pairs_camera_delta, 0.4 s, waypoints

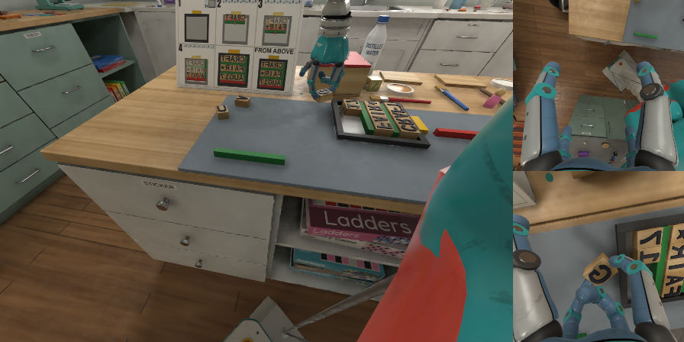R 176 -213 503, 6 69 73, 42 64 -64, 68, tips 0 -98 105, 29 0 126, 0 -17 79, -20 0 126. L -322 -317 -60, 0 71 70, 74 -47 47, 126, tips 0 73 123, 73 0 123, 0 -73 123, -73 0 123. Base. Head -42 45. Camera 274, 0 -71 -71

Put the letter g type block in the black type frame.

R: position x=+65 y=+31 z=-29 rotation rx=+0.8 ry=+25.4 rz=+20.0 grip=+1 thumb thumb_x=+0 thumb_y=+1 thumb_z=+0 index index_x=-14 index_y=+0 index_z=-4 middle middle_x=+0 middle_y=+0 middle_z=+0 ring ring_x=+16 ring_y=+0 ring_z=-7 | L: position x=+0 y=+0 z=+0 | base forward=+0 left=+0 turn_left=+0.0
